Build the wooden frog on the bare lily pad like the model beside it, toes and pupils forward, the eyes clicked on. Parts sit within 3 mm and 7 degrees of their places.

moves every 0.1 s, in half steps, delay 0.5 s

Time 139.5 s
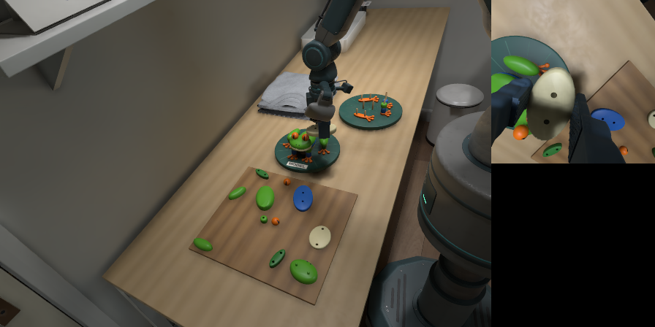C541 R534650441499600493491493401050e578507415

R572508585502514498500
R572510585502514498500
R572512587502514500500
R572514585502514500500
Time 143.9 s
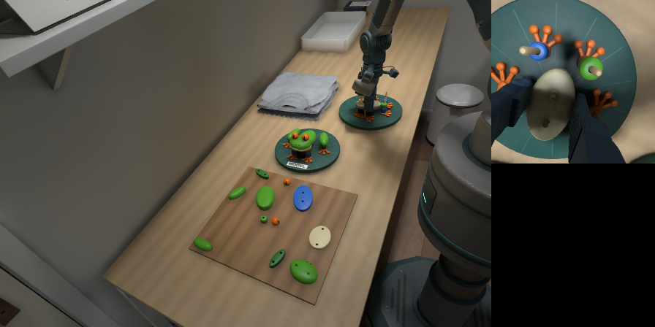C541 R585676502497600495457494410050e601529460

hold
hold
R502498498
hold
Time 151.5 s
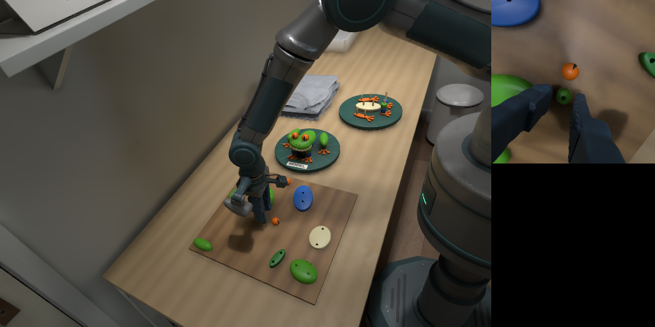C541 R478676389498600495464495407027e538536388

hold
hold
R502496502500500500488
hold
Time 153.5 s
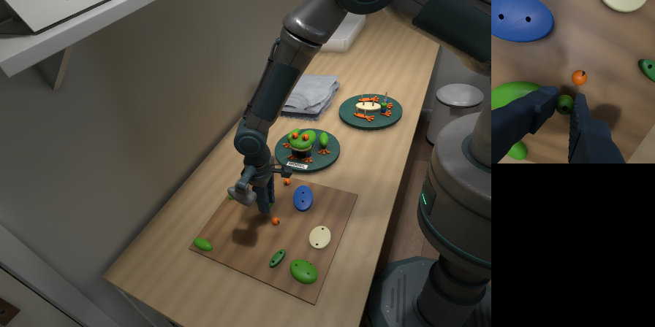C541 R483668394497600495461495408019e542531390

R580464576500510500500
R580472576500510498500
R580480576500512498500
R580488576502512498500
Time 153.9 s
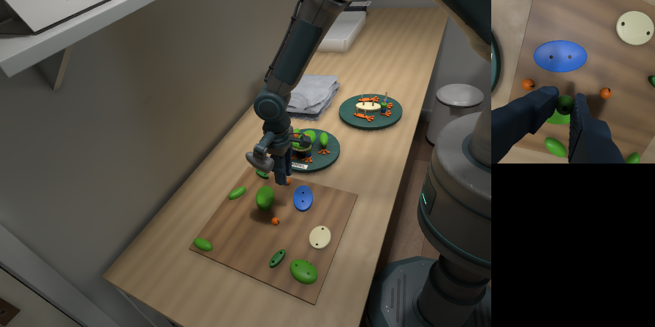C541 R498657408496600494453493412019e554518398

R582494578502510500500
R584498578500510500500
R584498578500512500500
R582498578500512498500
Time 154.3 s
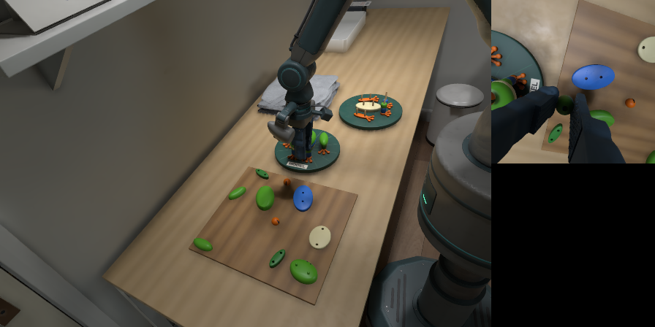C541 R514650424496600494447493416019e567510405

R582498576502510498500
R582500576502510498500
R582500578502510500500
R582502578500510500500
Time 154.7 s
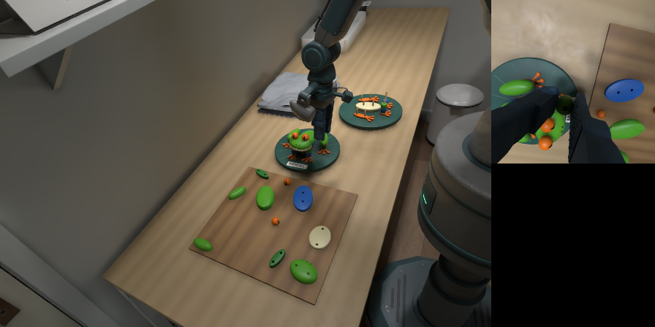C541 R531649440495600494440492420019e576507413

R582504578500512498500
R582506576502512498500
R582508576502510498500
R582512576502510498500
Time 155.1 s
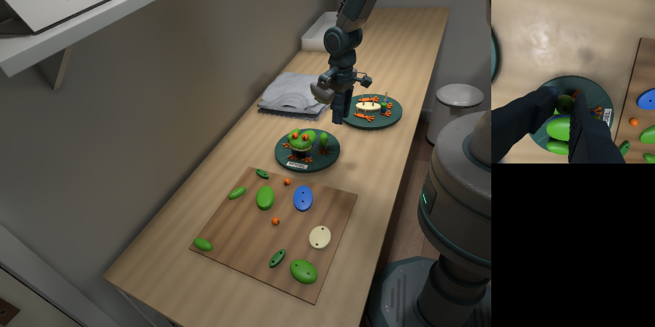C541 R548649456494600494434492425019e585506422

R582514576500510500500
R582516576500512500500
R582516578502512500500
R580518576502510498500
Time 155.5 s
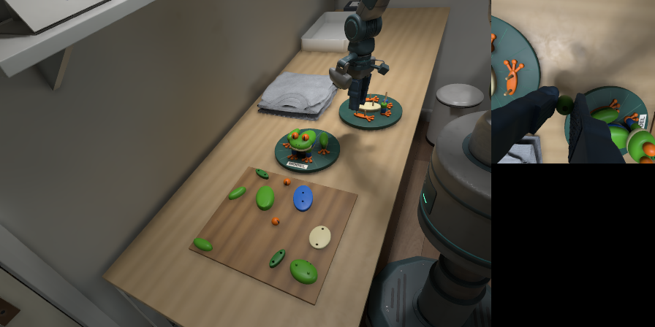C541 R565651473494600494428491431019e594507431

R575518573500510498500
R571518567500510498500
R554518550502508500500
R533516530
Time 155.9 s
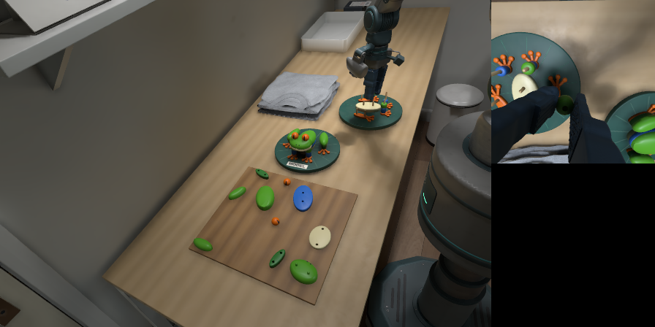C541 R582654489493600494423490437019e603511441

R515510513502502498500
R506504504
hold
hold
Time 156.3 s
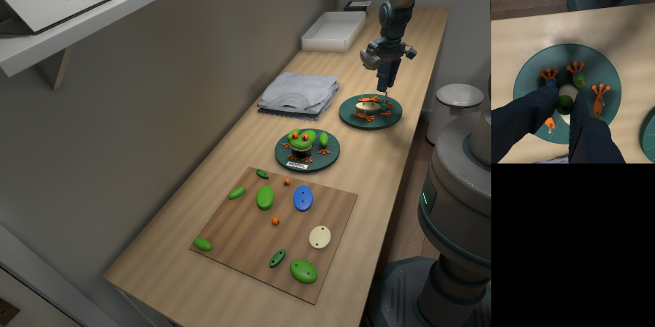C541 R597658504492600494419490443019e611517451

hold
hold
hold
R500496494
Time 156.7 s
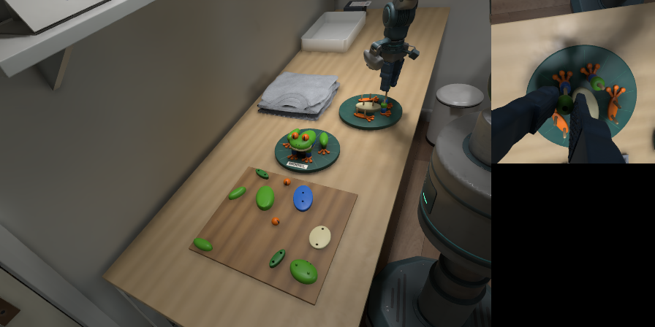C541 R600660507493600495418491444019e613520454

hold
hold
R500498498
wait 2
R500502498
R500506498
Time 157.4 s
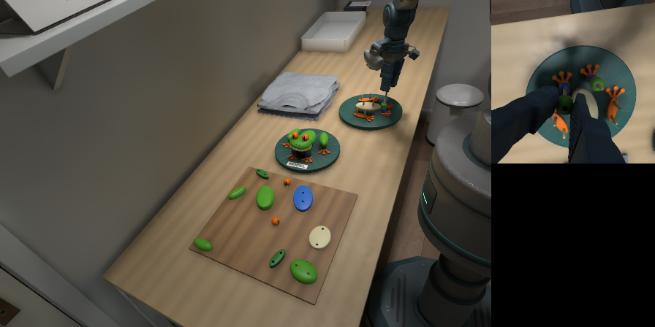C541 R600660506493600495418491444019e613520454

R502508498
R502508496
R502508496
R500508496502500502500
R500508498
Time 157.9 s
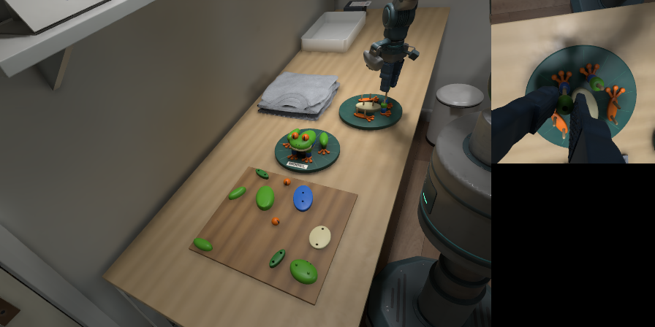C541 R600661506493600495418491444019e613520454

R502508498
R502508498
R502508498
R500508498
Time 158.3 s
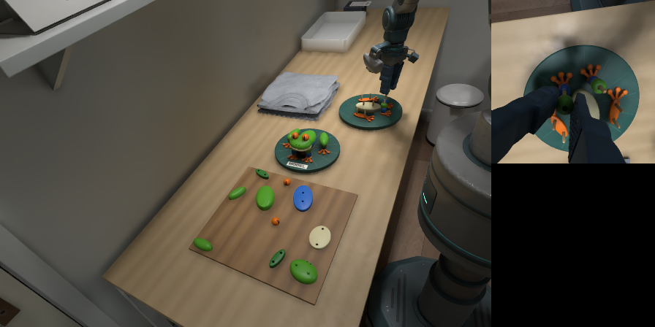C541 R600663506493600495418491444019e613521456

R500508498
R502508496
R502508496
R502508498
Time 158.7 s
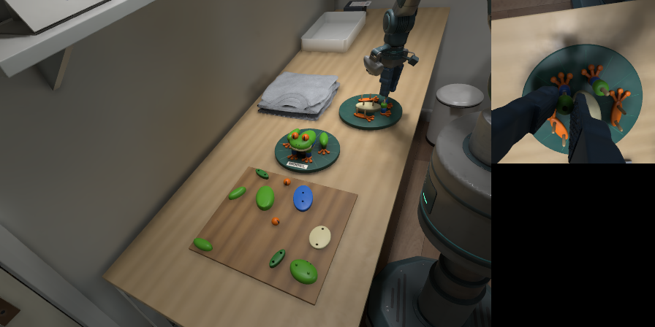C541 R600665506492600495418491444019e613523457

R500508498
R502508498
R502508498
R502508498
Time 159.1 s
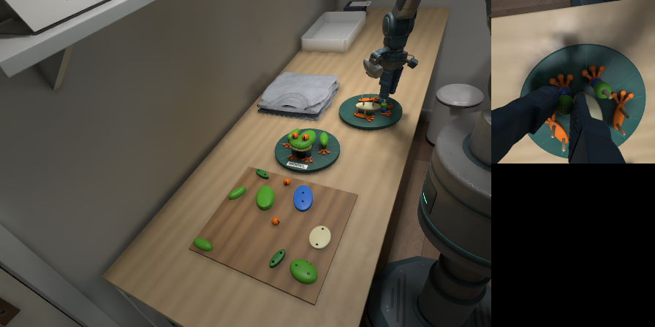C541 R600668506492600495418491444019e613524458

R500508498
hold
hold
R502500496500500500500
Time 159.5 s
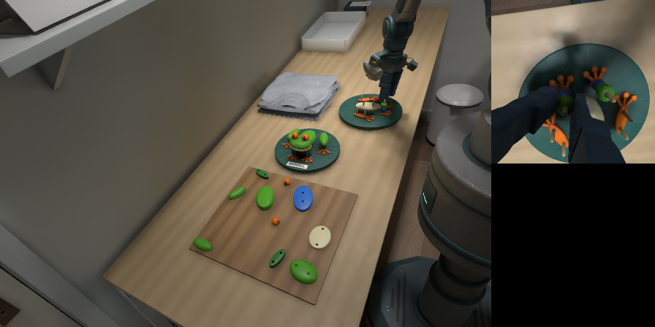C541 R600670506492600495418491444019e613525459

R502500498500500500510
R500500498500500500505
hold
hold
R502496498
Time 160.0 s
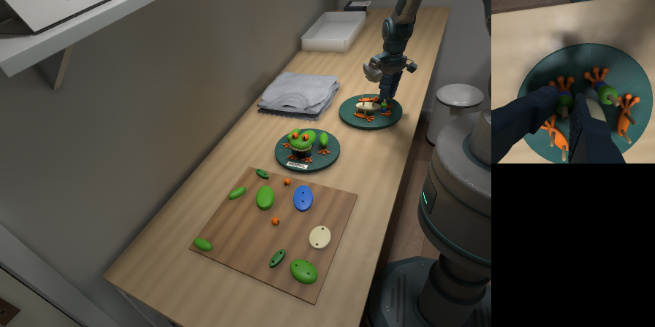C541 R600671506492600495418491444019e612527460

hold
hold
hold
R500496496
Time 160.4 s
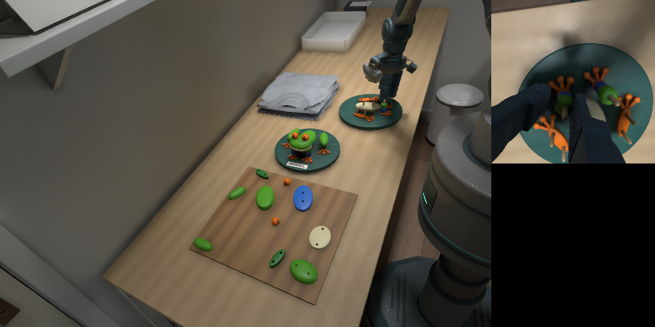C541 R600672506493600495418491444029e612527460

R500490496
R500472496
R496454494
R481436479500506500500
R462430460500510500500
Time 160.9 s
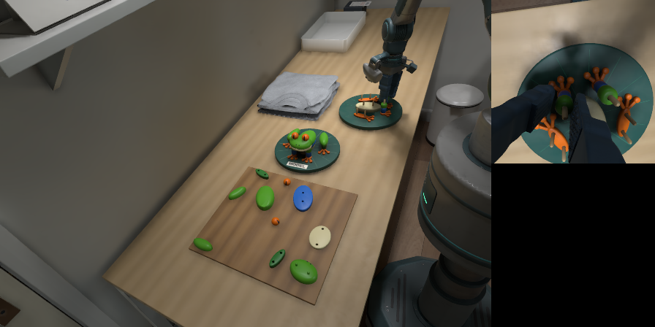C541 R600672506493600495418491444024e612527460

R441444439500514500500
R426466423498516500500
R420478418498518500500
R420480418500518500500
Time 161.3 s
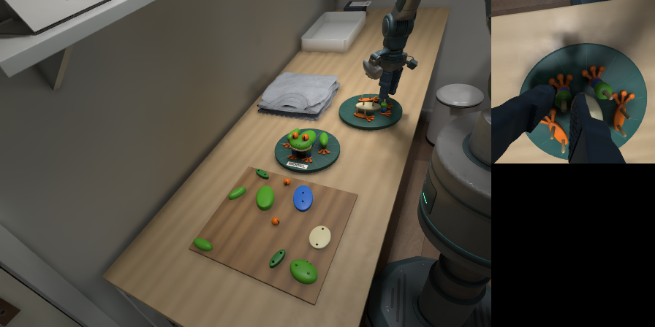C541 R599668506492600496418491444024e612523457

R420482416500518500500
R420482416500516502500
R420484418498516502500
R420484418498518502500
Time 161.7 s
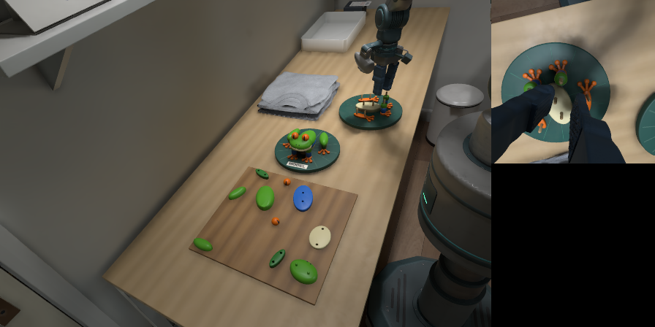C541 R588656495492600496413491452024e607513446

R418488416498518502500
R418490416500518502500
R418492416500518502500
R418494416500518502500
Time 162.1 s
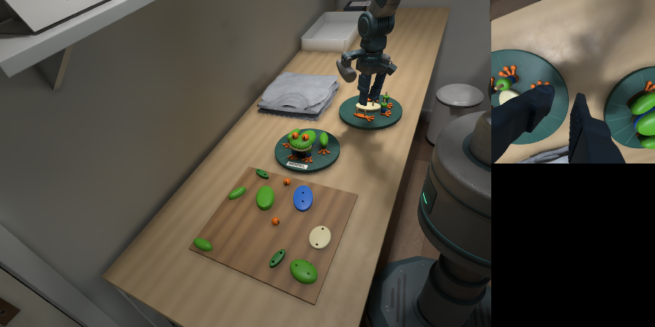C541 R571653478492600498407492463024e598508435

R418498416498516502500
R418498416498516500500
R418498416498518500500
R418500416500518502500
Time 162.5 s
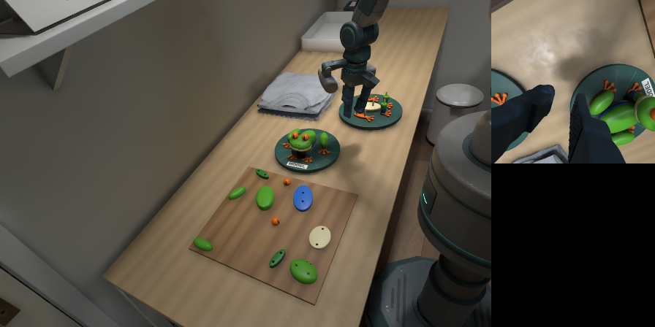C541 R554650461492600498403492475024e590505424

R418510418500518502500
R420520420498516502500
R422536424498516502500
R427550427498518502500
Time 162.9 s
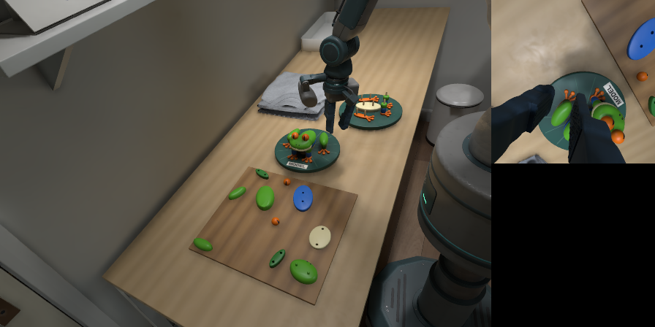C541 R537650444492600500401492488024e581505415

R435562433498518502500
R441562441500516502500
R458552456500512502500
R473536473500508502500
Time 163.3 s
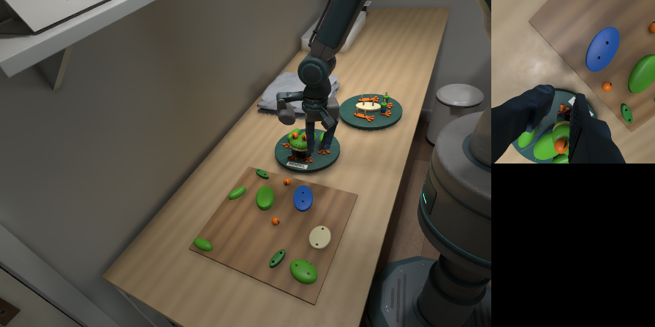C541 R522651429492600501400492499024e571507406

R489520488
R496508496
hold
hold
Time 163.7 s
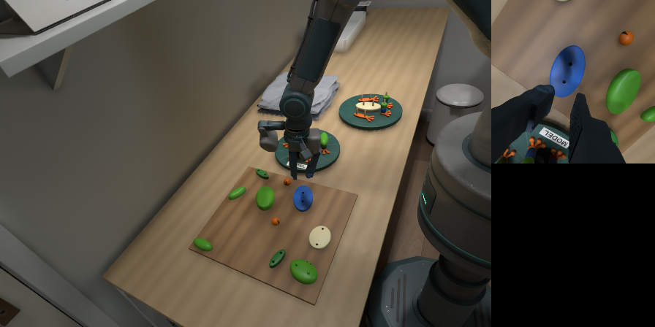C541 R506664412492600502401492513024e556517400

hold
hold
hold
R504498502
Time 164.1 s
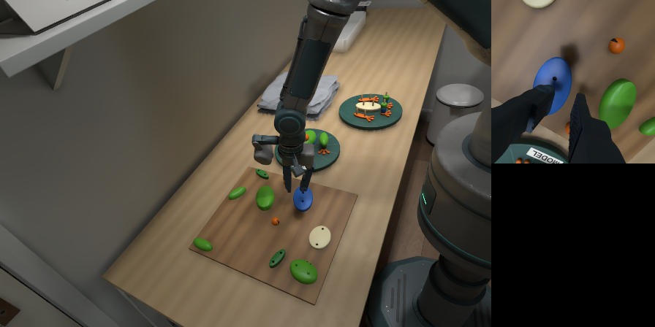C541 R502669409492600502402491516024e551522398

hold
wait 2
R502510502500500500540
R502522502
R502532502500502500500
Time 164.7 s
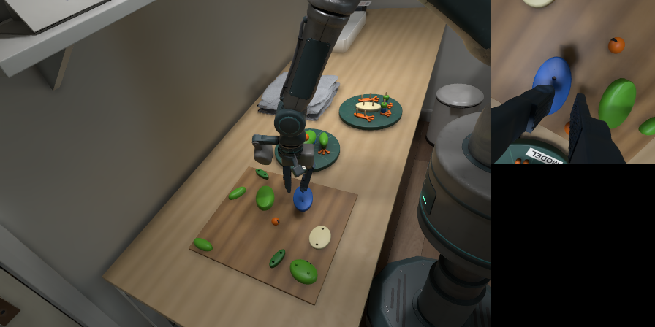C541 R502669409491600502402491516024e551522398

R502532502
R502530502
R502528500
R502524500
R502520500
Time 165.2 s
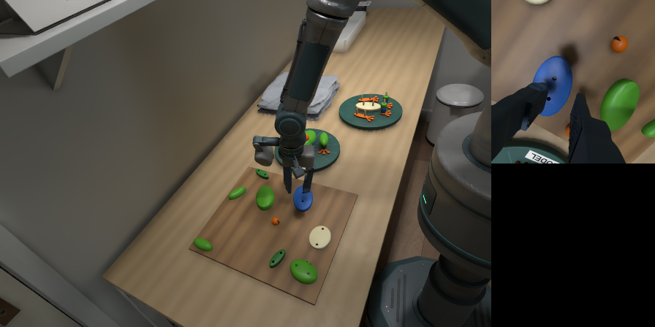C541 R502672409491600502402491516043e550523399

R502510500
hold
hold
R502498500500500500488
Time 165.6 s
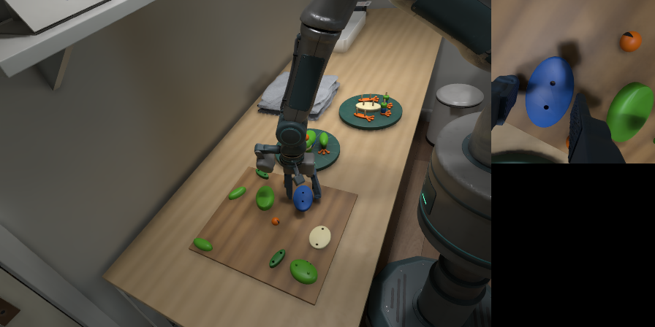C541 R502679410491600502402491517064e546528400

hold
hold
hold
hold
hold
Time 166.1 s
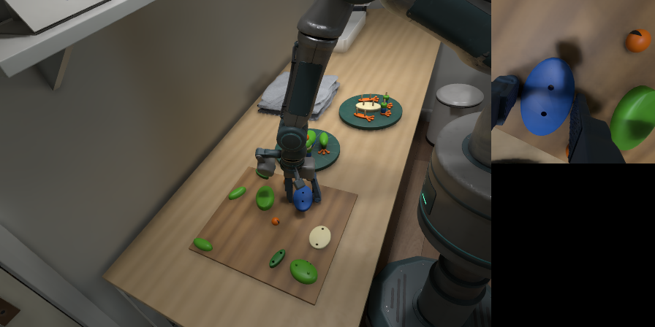C541 R502682409491600502402491517064e544531400

R502476500
R502454500500498500500
R502424500500490500500
R502406500500482500500
R502392502498476500500
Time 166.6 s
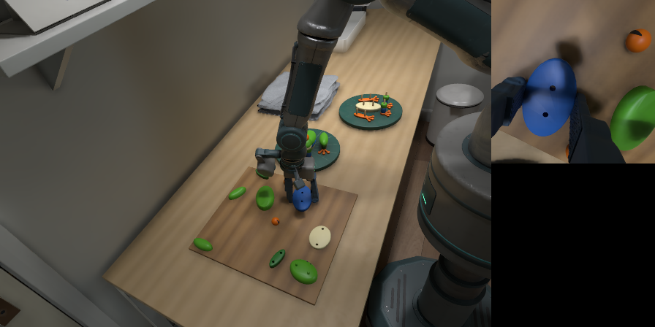C541 R502682409491600502402491517057e544531400

R508394508498472500500
R527414531500472500500
R551440558500472498500
R568470575500472498500
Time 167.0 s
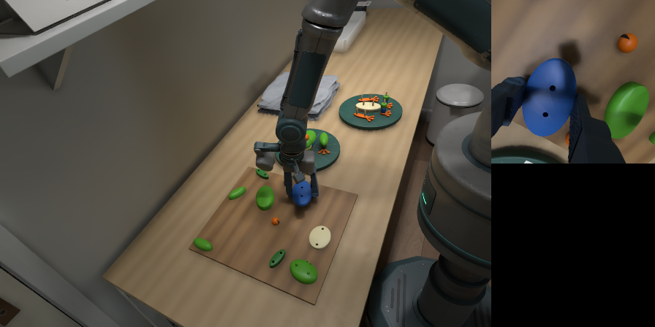C541 R502674409491600502401491514057e549524399

R572488583500472500500
R576498583500472500500
R576498585500472498500
R576498585502472498500
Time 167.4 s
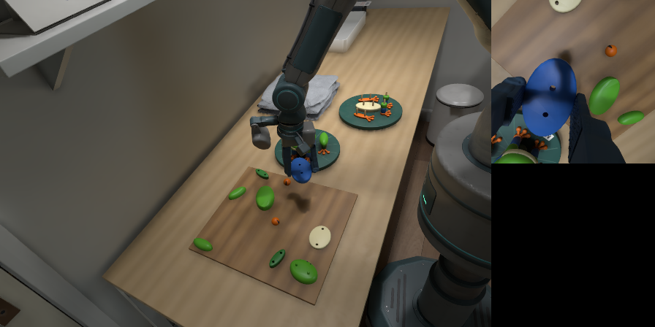C541 R504653412490600500401490495057e563511398

R576500583502472498500
R576500581502472500500
R576500583502472500500
R576500583502472498500
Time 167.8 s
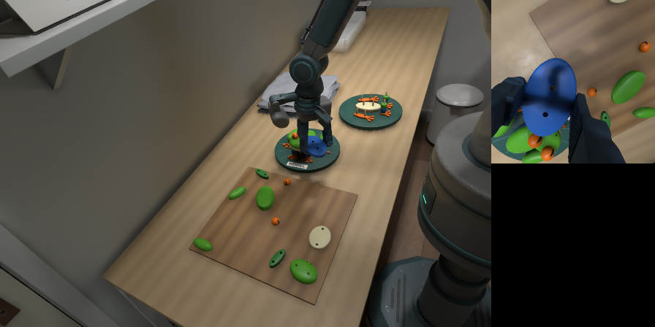C541 R518649428491600497404490475057e572507407

R574500583502472498500
R574502583502472498500
R576504583502472498500
R576508583502472498500
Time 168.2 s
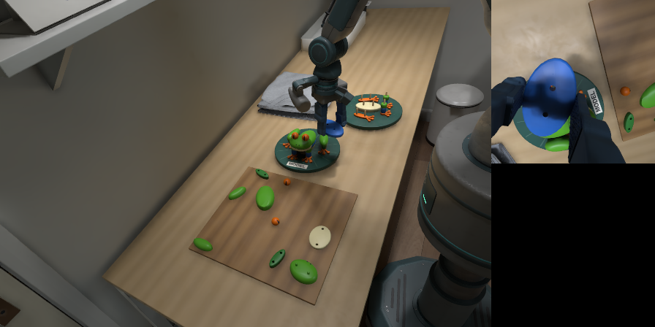C541 R534649446491600496411490456057e580506417

R574510583502472500500
R574512583502472500500
R574514583502472498500
R574518581502472498500
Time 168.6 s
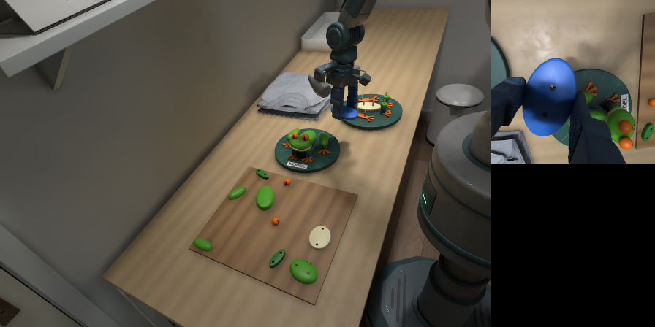C541 R549650463492600494421490439057e588507426

R572522579502472498500
R565536571502474500500
R553548558502476498500
R532550533502484498500
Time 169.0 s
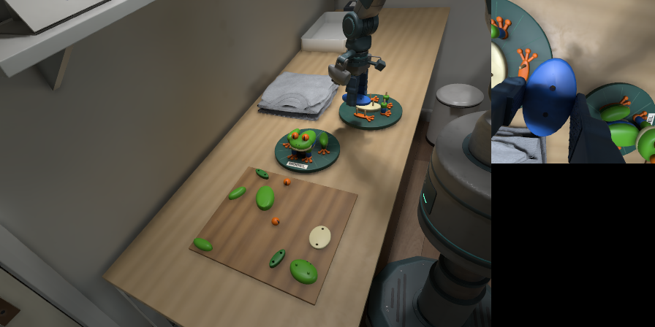C541 R565652481493600493435490425057e595510437

R513540511
R502524500
R500510498
hold
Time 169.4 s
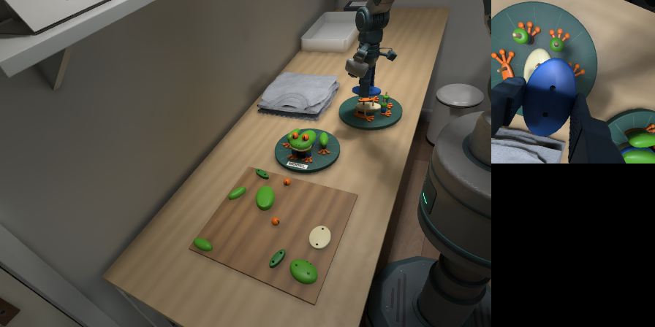C541 R579657497495600492451491413057e601517449

hold
hold
hold
hold
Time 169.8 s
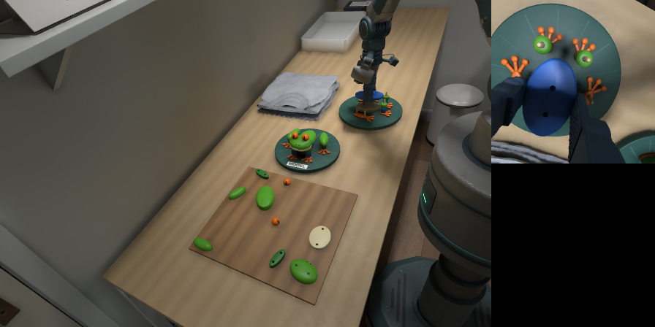C541 R583666502496600492457491410057e602524455

R500496496
R500496494
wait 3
R502500498
R502504498
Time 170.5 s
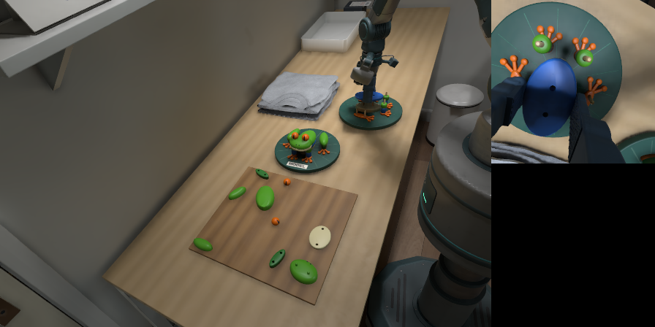C541 R583666502496600492457492410057e602524456

R502506498
R502506498
R502508496
R502508496
R500508496
R500508498
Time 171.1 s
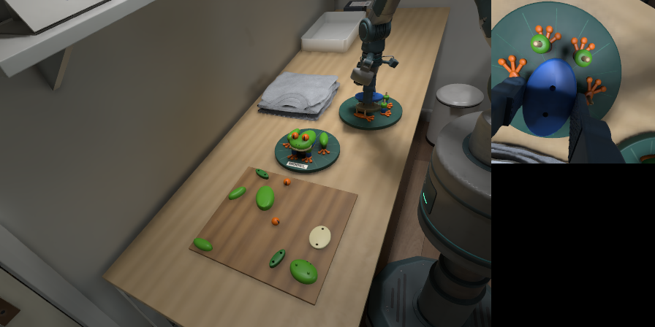C541 R583667502496600492457492410057e601524456

R500508498
R502506498
R502506498
R502508498
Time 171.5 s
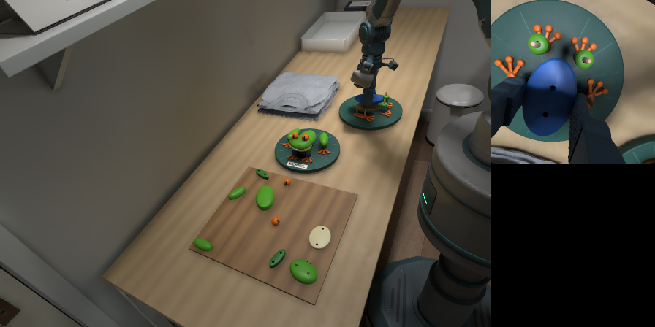C541 R583669501496600493457492410057e601525457

R502508498
R502508498
R500508496
R500508498
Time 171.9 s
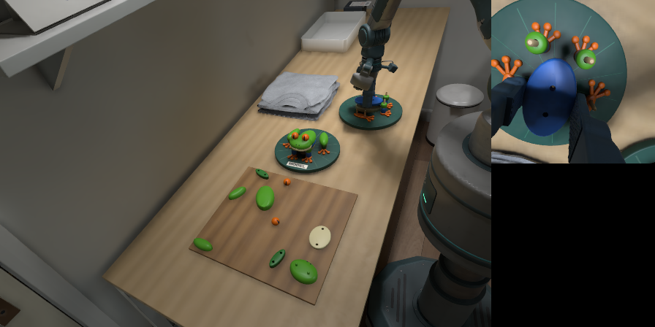C541 R583671502496600492457492410057e601527458

R500504498
R502500498
hold
hold
